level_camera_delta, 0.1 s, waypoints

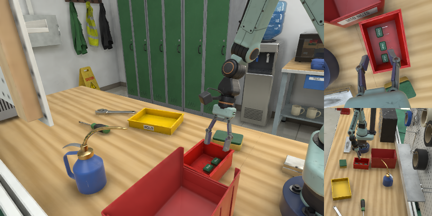R 138 305 471, -22 94 -25, -75 0 66, 44. Camera 402, -2 38 92, 100 5 0

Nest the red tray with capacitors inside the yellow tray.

R510542470493500506500
